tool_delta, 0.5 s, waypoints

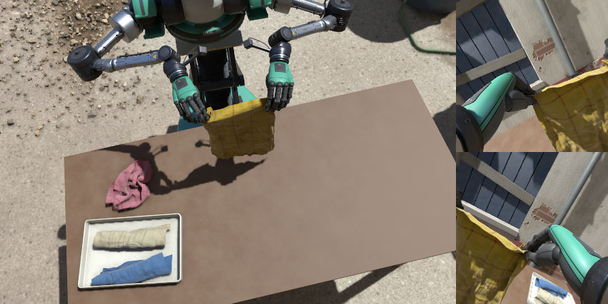R -147 990 579, 36 73 -58, 17 -67 -73, 0, tips 17 39 125, 25 52 126, 8 50 127, -13 47 122, -27 49 109. L 61 990 608, -17 73 -66, -7 66 75, 0, tips 15 -46 125, 23 -53 127, 4 -50 126, -13 -47 122, -28 -48 110. Base. Camera 2154, -6 91 42, 100 7 0

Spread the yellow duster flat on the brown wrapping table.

R501500500500499500501t502532484i495484492m497488494r500500500l499500500 L499500499500501501500t504469485i495521491m501509495l500500500 B462613501
